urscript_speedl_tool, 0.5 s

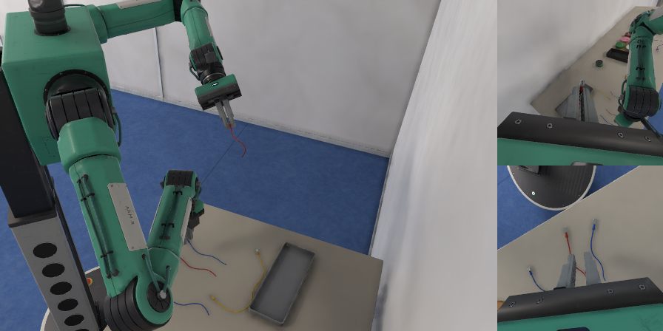R -149 913 798, 0 100 0, 64 0 77, 15. L -29 573 886, 34 46 -82, -93 33 -20, 4. Camera 988, 2 63 78, 100 -3 0

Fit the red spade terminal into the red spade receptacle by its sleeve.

speedl(in_tool([0.034, -0.044, 0.092, 0.00, 0.00, 0.02]), a=5) # right
rq_move(220) # right
speedl(in_tool([-0.001, 0.001, 0.000, 0.00, 0.00, 0.00]), a=5) # left
rq_move(254) # left
